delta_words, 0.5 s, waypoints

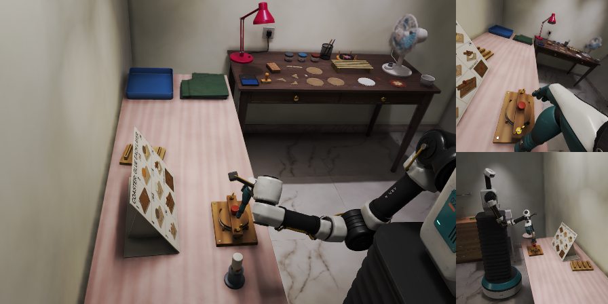R 118 881 888, -30 95 10, 21 -4 98, 96, tips 15 -12 123, 21 104 125, 4 106 125, -12 107 122, -28 103 103. Base. Camera 1079, 5 61 79, 100 -8 0

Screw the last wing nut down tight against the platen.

done
